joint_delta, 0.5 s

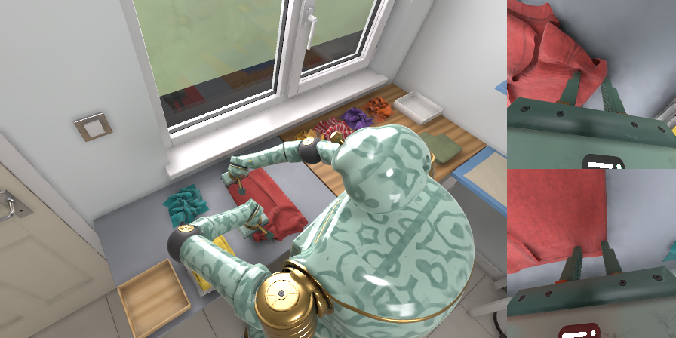R joints 67 2 -102 41 -134 61 48, 586 -80 16, 30 -5 -95, 18 98 1, 32. L joints 72 13 -118 93 -133 61 66, 338 9 16, -2 -15 -99, 17 97 -15, 36. Torso joints 385. Base. Camera 36 374 1049, 42 -45 -79, -69 -72 5

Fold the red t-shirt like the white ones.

R498505500501500497499490 L495493503493499496502487 B500500500
